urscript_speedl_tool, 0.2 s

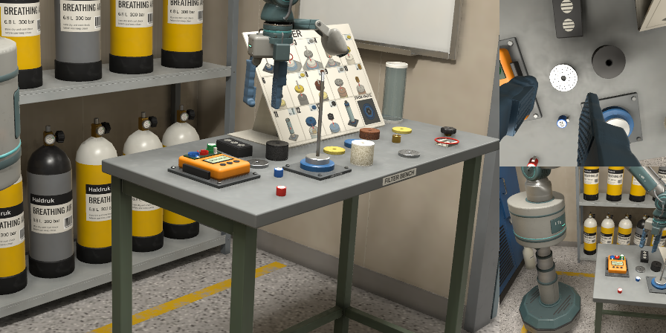R 66 371 1813, -1 100 -1, 96 2 29, 45. Base. Camera 511, 1 28 96, 100 -4 0

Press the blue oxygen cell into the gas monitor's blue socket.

speedl(in_tool([-0.207, 0.029, 0.109, -0.02, 0.02, -1.57]), a=5)
rq_move(127)
set_base([0.000, 0.000, 0.00])
